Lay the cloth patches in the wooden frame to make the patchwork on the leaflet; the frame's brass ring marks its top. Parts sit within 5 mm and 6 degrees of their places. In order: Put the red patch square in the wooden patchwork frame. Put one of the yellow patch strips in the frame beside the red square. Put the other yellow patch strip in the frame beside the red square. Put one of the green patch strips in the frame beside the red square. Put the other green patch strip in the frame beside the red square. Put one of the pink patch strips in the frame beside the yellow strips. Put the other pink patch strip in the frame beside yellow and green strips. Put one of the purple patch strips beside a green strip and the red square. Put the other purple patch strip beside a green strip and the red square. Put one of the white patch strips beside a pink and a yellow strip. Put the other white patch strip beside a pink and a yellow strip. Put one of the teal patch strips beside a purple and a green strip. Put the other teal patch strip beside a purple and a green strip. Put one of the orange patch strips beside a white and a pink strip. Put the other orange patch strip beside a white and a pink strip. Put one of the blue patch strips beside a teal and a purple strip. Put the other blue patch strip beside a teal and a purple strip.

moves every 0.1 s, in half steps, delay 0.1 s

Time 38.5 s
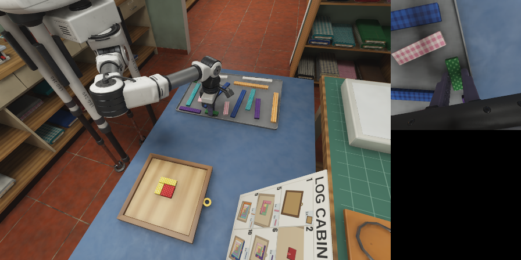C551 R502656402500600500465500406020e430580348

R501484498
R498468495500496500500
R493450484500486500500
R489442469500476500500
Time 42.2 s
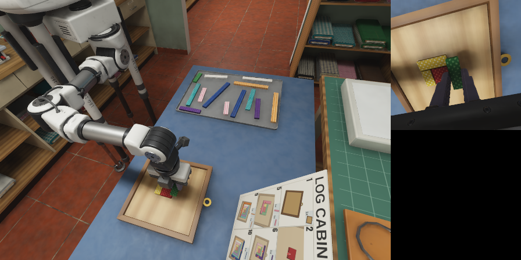C551 R468647309499600500596500472020e385589344

R502520501
R498514499
R496512500
hold
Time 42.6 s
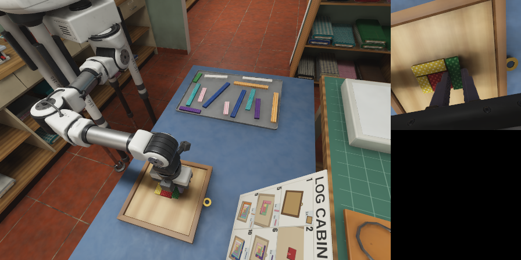C551 R468651309500600500596500472020e384591344

hold
hold
R500500500499500502510
R500500500499500502504
R500500500500500500500
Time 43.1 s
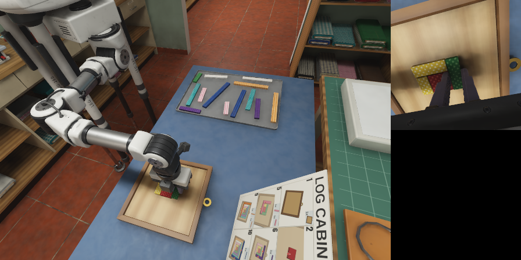C551 R468652309499600499596501472020e384591344

hold
hold
hold
hold
